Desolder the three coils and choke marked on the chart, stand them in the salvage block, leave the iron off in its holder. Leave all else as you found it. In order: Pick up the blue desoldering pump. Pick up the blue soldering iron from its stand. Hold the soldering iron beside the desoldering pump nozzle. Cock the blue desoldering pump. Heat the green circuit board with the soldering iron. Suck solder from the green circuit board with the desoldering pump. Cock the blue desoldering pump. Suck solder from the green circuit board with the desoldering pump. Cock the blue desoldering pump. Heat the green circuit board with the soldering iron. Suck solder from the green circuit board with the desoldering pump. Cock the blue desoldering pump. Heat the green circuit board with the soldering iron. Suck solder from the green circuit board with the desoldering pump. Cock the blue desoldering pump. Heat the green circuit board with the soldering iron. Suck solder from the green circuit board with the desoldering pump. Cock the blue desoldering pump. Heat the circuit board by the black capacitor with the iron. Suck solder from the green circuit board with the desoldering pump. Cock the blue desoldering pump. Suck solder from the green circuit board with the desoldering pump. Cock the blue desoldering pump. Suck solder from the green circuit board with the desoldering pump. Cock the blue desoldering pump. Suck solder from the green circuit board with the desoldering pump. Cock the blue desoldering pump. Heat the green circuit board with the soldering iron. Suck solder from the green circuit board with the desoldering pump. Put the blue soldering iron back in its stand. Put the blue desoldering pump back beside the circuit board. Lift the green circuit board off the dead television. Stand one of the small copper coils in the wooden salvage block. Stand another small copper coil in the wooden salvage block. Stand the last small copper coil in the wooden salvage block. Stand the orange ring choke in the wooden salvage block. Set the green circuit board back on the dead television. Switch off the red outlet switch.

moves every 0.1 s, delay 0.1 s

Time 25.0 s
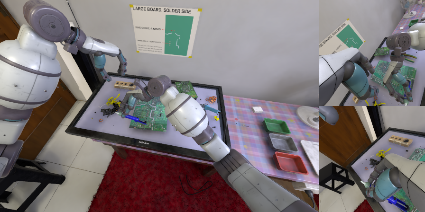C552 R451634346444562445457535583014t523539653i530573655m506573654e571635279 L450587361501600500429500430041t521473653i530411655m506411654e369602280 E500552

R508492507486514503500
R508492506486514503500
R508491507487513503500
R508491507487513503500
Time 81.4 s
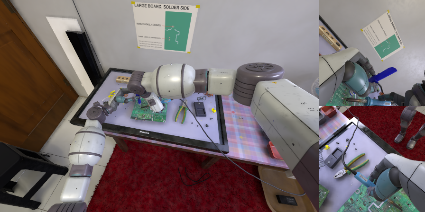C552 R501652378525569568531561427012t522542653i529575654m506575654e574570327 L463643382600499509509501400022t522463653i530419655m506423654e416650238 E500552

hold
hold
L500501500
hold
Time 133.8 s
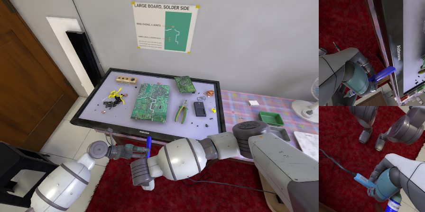C552 R488702293510575565489566426013t519542652i528575654m506576655e585613300 L480680310600500500500400492019t522460652i530420655m506423654e376634204 E500552

R501500517 L500501506
R500499514 L501501506
R500499513 L501500507
R500500515 L501499510
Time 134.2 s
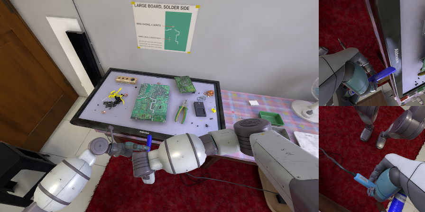C552 R488702300510575566490567426013t519542652i528575654m506576655e585611302 L479680313600500499500400495019t521460652i530420654m505423654e377635209 E500552

R501500518 L501499512
R501500521 L501499514
R501501522 L501499515
R501501523 L500499515
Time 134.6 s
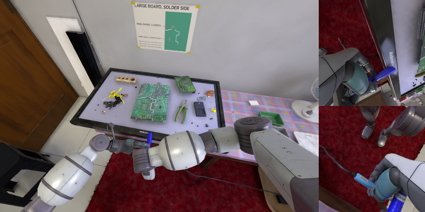C552 R488701305509573567490568427013t519542652i528575654m506576655e585609303 L480680318600500499500400495019t522460652i530419655m505422654e378636213 E500552

R502501522 L500499514
R502501521 L500499512
R502501519t505529489i501482493 L500499509
R502501516
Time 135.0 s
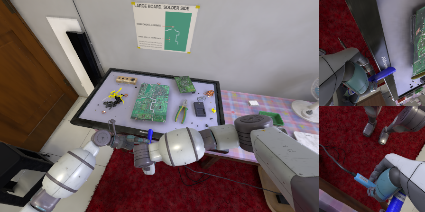C552 R488701310509572568491569428013t519542652i528575654m506576655e585608304 L480680323600500499500400495019t521459652i530419655m505422654e379637217 E500552

R502501513495502501500 Lt499488497i500509498m501509497
hold
hold
L500500501
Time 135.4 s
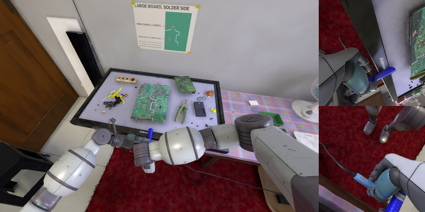C552 R488701312509571570490570429013t520542653i530575654m506576655e585608305 L480680324600500499500400495019t521459653i530418655m506421654e380637218 E500552

hold
hold
L500500500498501500500t499494499i500505499m500505499
L501501500497502500500t500499500i500499500m500501500
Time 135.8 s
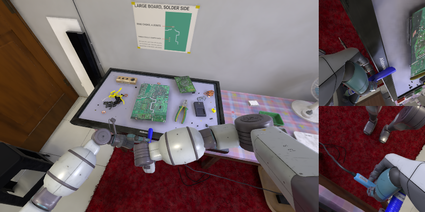C552 R488701312509571570490570429013t520542653i530575654m506576655e585608305 L480680324600500499500400495019t521459653i530419655m506421654e380637218 E500552

L501502500497503500500t500501500m500499500
L502502499497503500500
Lt500500499i500501499m500499499
Lt500500499i500500499m500499500
